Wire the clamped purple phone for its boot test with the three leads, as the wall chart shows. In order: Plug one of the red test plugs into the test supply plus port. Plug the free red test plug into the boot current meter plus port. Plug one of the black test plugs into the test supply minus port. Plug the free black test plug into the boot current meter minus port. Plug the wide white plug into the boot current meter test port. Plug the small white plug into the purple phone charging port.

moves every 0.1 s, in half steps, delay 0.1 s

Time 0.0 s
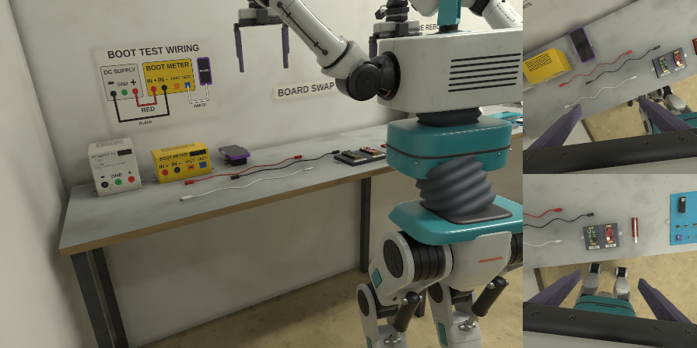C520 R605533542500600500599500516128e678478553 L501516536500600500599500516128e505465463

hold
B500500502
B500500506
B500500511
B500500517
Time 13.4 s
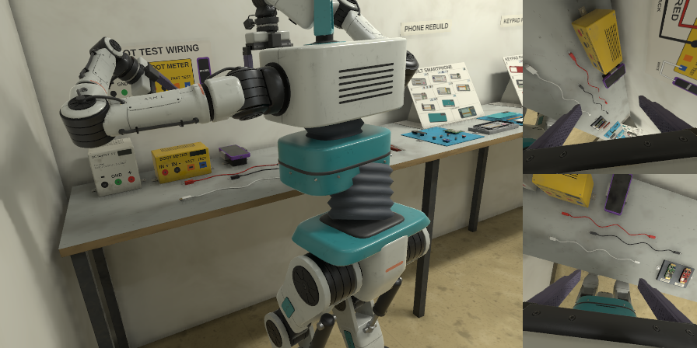C520 R506533525500600500585500553128e569478563 L437541526548570553481449584128e414525424

L526526498460504514500e487476571
Re500500500 L515520494464500519500e494468565
L506512492465496523500e498460558
L500506492467494525500e501456555
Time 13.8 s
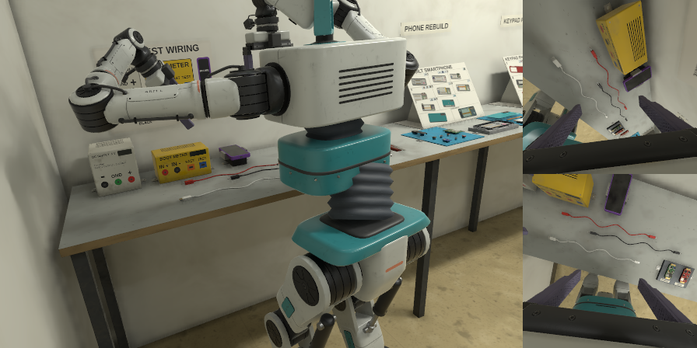C520 R506533525500600500585500553128e569478563 L441546525541585532486471595128e412521436

L494500491471492526500e504460550
L487494491476492527500e507462544
L485490489480492528500e509460535
L483488490484490525500e509462529
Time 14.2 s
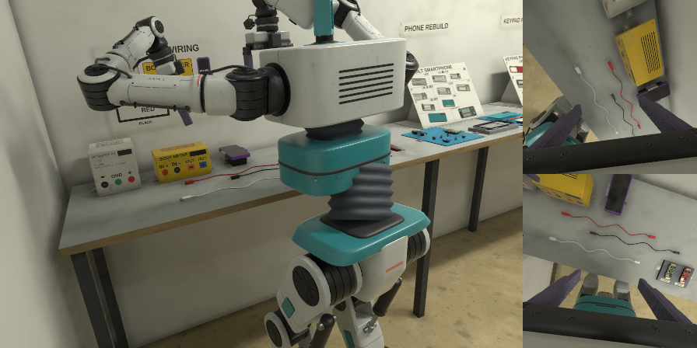C520 R506533525500600500585500553128e569478563 L440546523519598511484492598128e414509449

L485486491485490522500e510466522
L486488493488492517500
L488490495493494512500
L493492496496496509500
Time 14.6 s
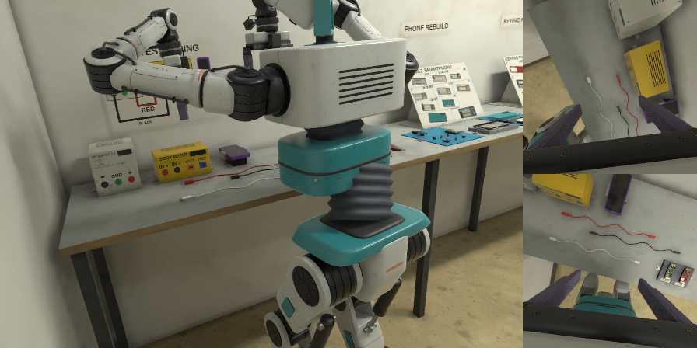C520 R506533525500600500585500553128e569478563 L436543521503600501478499597128e415504453

hold
hold
hold
L498528507500496500460e500494494
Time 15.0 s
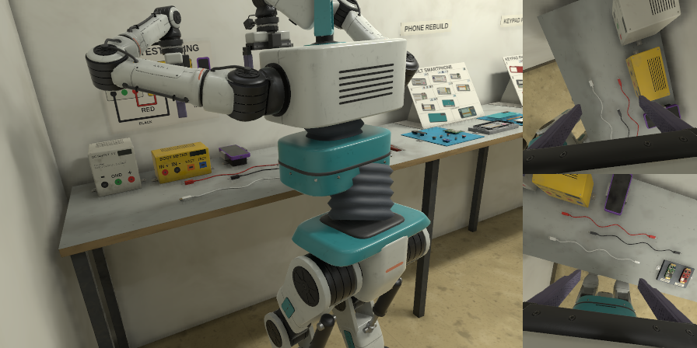C520 R506533525500600500585500553128e569478563 L436542521500600500477500597128e416503454

L493560514500492500460e499502494
L488584519500490500460e494524501
L488602526500488500460e494534508
L488614528500486500460
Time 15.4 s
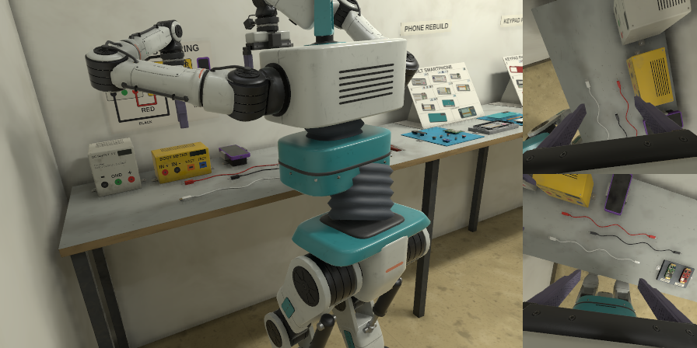C520 R506533525500600500585500553128e569478563 L434557524500600500470500596087e415507454

L488614528500486500460
L488606526500488500463
L489596523502488500500
L492576518502490500500
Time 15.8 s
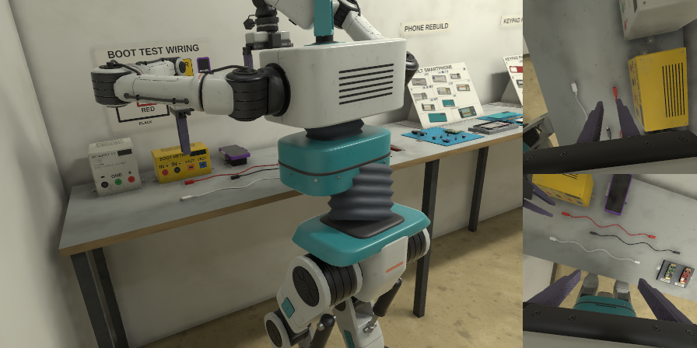C520 R506533525500600500585500553128e569478563 L431581530500600499461501592022e414516458

L495552514502494501500
L498524507
L499506502
L500500500500500500500
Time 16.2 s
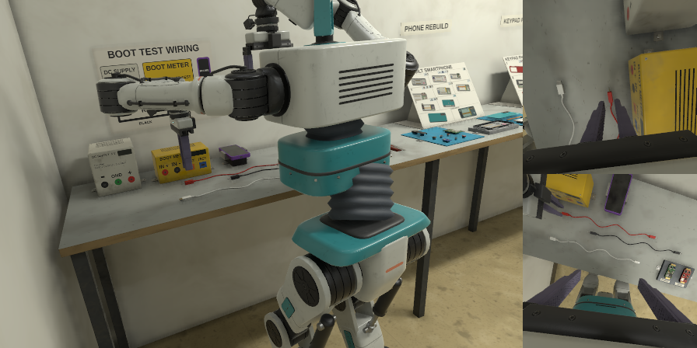C520 R506533525500600500585500553128e569478563 L430591532500600500457500590022e415519459

L500500500
L500504500
L500520500500498500500
L500540500
L498550500
